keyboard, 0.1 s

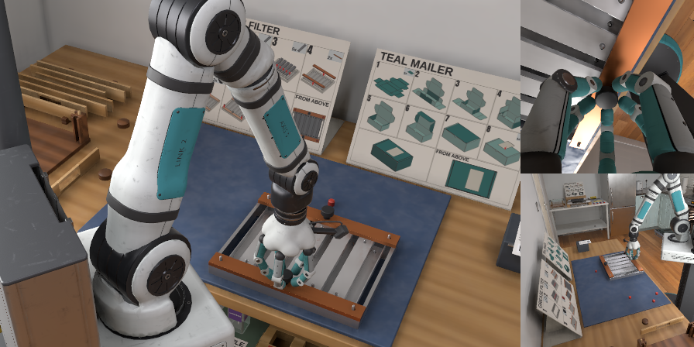R 88 964 978, 0 100 0, -83 0 -56, 32, tips 0 -24 146, 22 -7 147, 14 19 146, -14 19 147, -23 -7 146. Base. Camera 1833, 2 59 81, 100 -4 0

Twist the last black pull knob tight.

> d1 e2 x8 thumb 0 1 0 index -2 0 0 middle -1 -1 0 little 1 0 0
